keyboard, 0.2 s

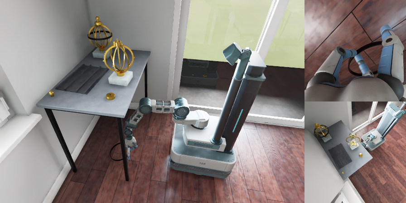R -176 1377 1042, 0 100 1, -100 0 7, 0, tips 0 -6 156, 97 0 156, 0 9 157, -98 0 155. Base. Camera 1457, 1 62 78, 100 -2 0

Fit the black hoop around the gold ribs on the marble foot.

> d7 r18 s9 i3
